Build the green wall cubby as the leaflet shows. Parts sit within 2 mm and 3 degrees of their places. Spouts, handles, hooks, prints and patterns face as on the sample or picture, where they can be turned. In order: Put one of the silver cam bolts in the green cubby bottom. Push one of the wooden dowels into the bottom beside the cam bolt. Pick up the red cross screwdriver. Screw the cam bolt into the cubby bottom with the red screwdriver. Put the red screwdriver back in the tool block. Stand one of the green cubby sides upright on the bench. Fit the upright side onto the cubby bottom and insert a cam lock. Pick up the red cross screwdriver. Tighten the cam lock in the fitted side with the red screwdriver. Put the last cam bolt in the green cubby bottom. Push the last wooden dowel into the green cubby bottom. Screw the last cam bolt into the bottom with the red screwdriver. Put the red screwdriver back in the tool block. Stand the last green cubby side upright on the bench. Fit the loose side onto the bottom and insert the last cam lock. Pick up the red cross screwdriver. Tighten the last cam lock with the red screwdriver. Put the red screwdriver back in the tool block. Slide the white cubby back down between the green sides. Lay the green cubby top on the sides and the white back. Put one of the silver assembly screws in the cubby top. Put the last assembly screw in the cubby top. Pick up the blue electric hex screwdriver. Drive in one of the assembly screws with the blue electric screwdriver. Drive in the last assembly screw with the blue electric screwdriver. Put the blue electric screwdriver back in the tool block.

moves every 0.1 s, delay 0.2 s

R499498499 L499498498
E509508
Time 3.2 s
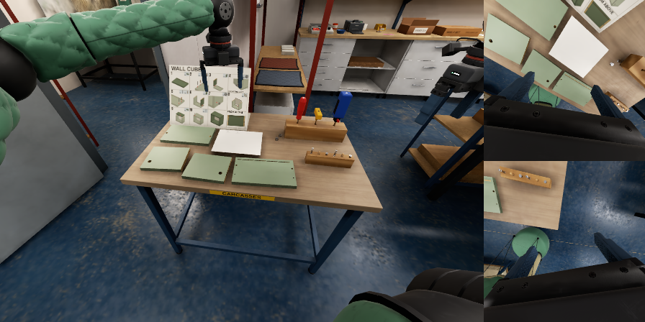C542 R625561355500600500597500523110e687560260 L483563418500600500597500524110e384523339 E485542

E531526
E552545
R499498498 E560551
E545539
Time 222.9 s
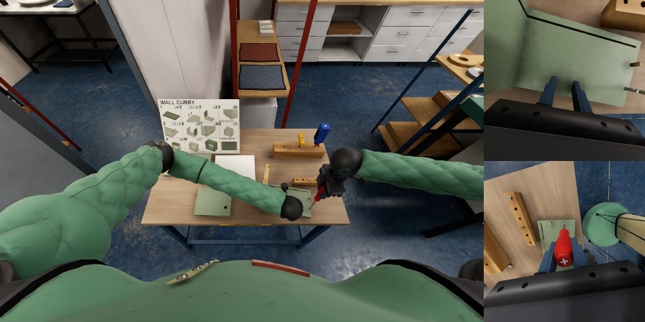C555 R576668329501600500497500400027e682581272 L545709332508592538598500481030e424628347 E500554

R500503500500500500500
R500498499500499501500
R499495499
R498493499501497500500
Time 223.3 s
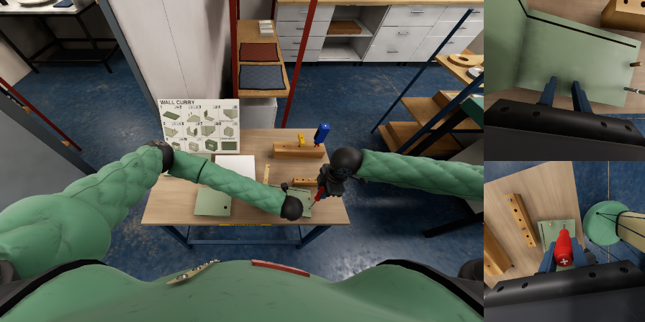C555 R576668329500600499497499400027e682581271 L545709332507592538598500481030e424628347 E500554

R498494499501485500500
R499496498500472500500
R500498498500459500500
R500499498500449500500e500493504
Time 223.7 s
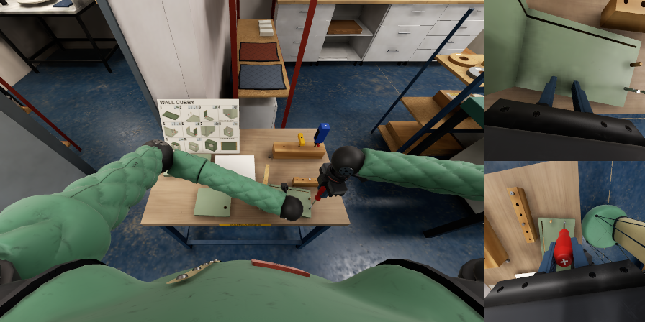C555 R576666329500600500512500401027e682580271 L544709332508592538598500481030e424628346 E500554

R500499499500445500500
R500499499500444499500
R500499499500444499500
R500499499500444500500e500494504
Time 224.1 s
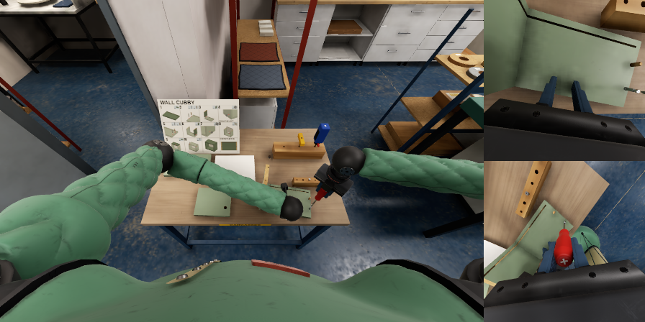C555 R576666329500600500576500435027e683578272 L544709332508592538598500481030e424628346 E500554

R500499499500445500500
R500498499500444500500
R500499499500444500500
R500499500500445500500e499495505
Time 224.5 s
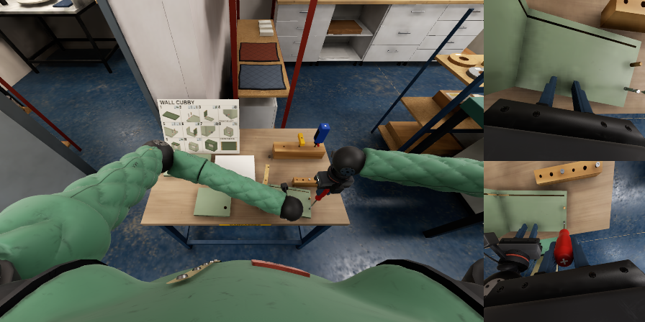C555 R577666329500600500597500525027e683575273 L544709332508592538598500481030e424628346 E500554

R499499500500445499500
R499498500500444499500
R499499500500445500500
R500499500500444500500e500495503
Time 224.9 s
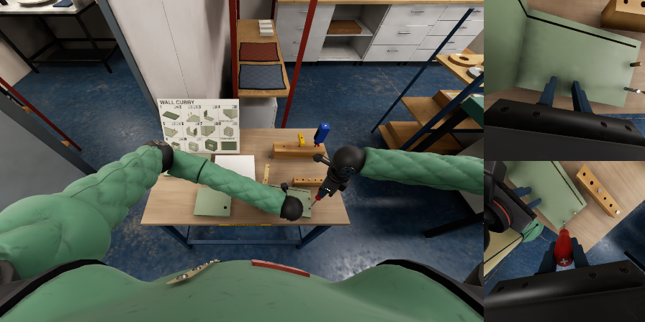C555 R577666329500600500547500588027e683573275 L544708332508592538598500481030e424628346 E500554

R500499500500444500500
R499498500500443500500e499495505
R498499499500444500500
R498499500500445500500e498495507
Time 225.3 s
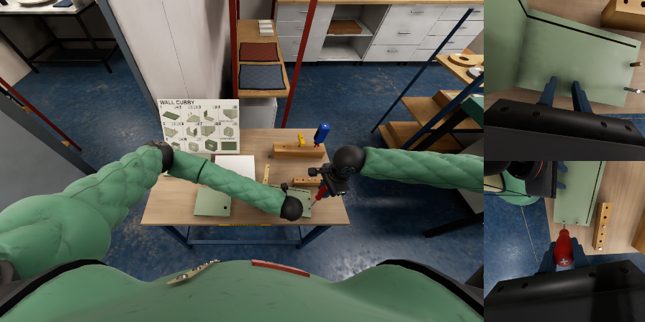C555 R577666329500600500465500594027e683571276 L544709332508592538598500481030e424628346 E500554

R498499500500444500500
R499498501500445500500
R499499499500451500500
R499499499500463500500
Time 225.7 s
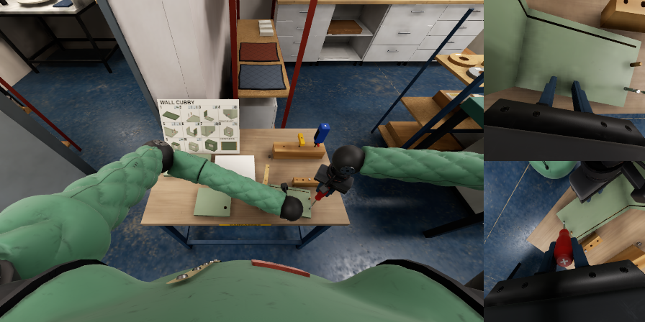C555 R576666329500600500411500546027e683570277 L544709332508592538598500481030e424628346 E500554

R499499499500478500500e499497504
R499500499500492500500
R498502500
R499505499
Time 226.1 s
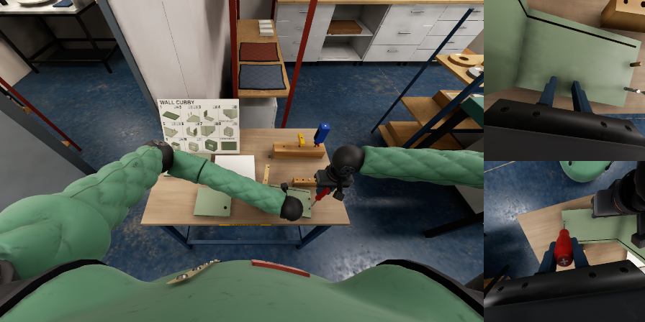C555 R576666329500600500400500502027e682568278 L544709332508592538598500481030e424628346 E500554

R499506499
R499506499500502500500
R499506499500512500500
R500507499500523500500
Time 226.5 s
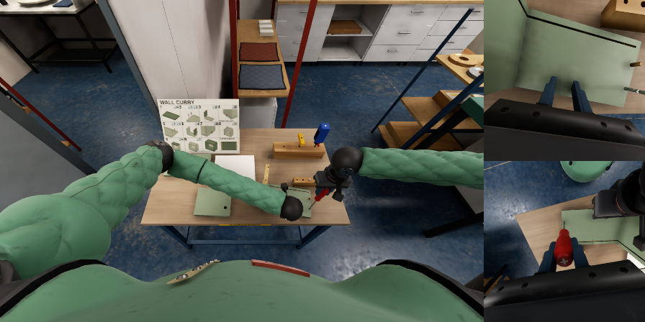C555 R576668330500600500400500502027e682569279 L544709332508592538598500481030e424628347 E500554

R500507499501534500500
R501507499501541500500
R501507499500545500500e500506498
R501507499500544500500e499504500
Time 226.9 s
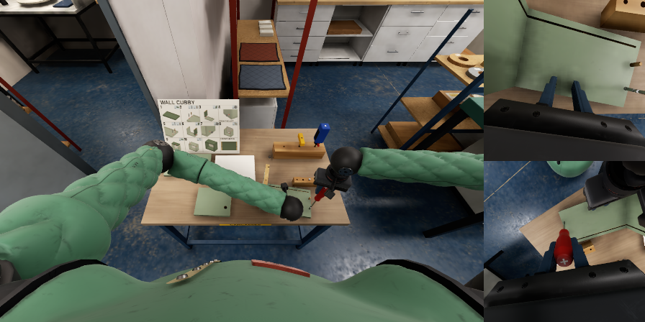C555 R577668330501600500411501545027e682571278 L545709332508592538598500481030e424628347 E500554

R500507499500538500500
R500507499501530500500
R500507499501519500500
hold
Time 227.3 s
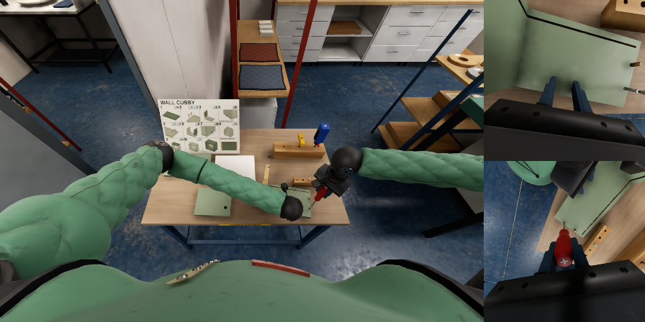C555 R577669330500600500447501585027e683572277 L545709332508592538598500481030e424628347 E500554

hold
R499507499501506500500
R499507499501511500500
R499507499501513500500
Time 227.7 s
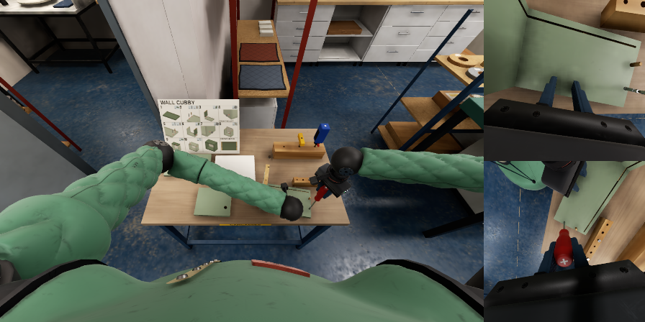C555 R577669330500600499452501588027e683572277 L545709332508592538598500481030e424628347 E500554

R499507499500512500500
R499507499500512501500
R500507499501512501500
R500507499501512501500
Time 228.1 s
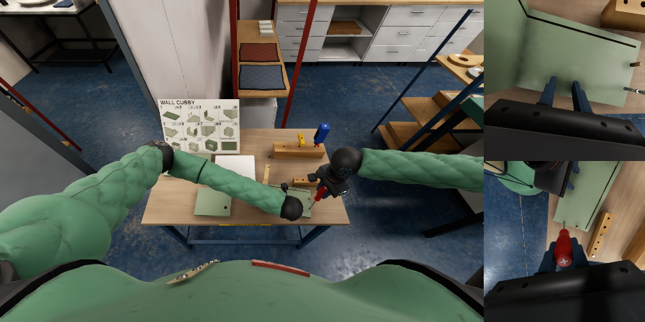C555 R577669330501600499469501595027e683573277 L545709332508592538598500481030e424628347 E500554

R499507499500513500500
R499507499500513500500
R499507499501512500500
R500507499501512501500
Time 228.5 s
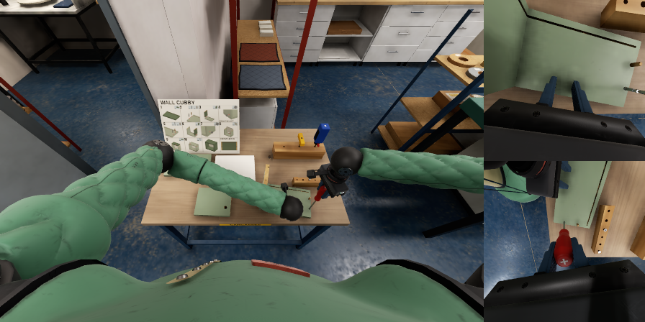C555 R577669330501600499484501599027e682573277 L545709332508592538598500481030e424628347 E500554

R500507499501512501500
R499507499500513500500
R499507499500513500500
R499507499501512501500e499500502
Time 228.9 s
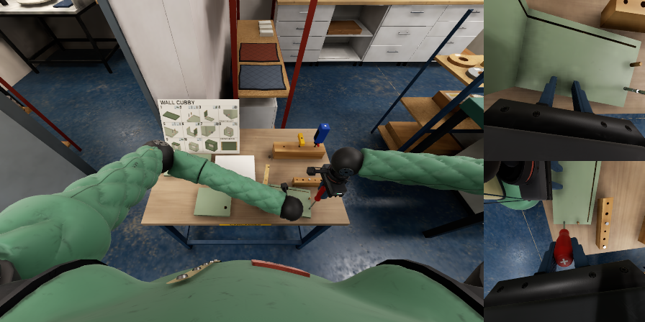C555 R577669330500600500500500600027e683574276 L545709332508592538598500481030e424628347 E500554

R500507499501512501500e500500500
R499507499500512500500
R499507499501513500500
R499507499501513500500
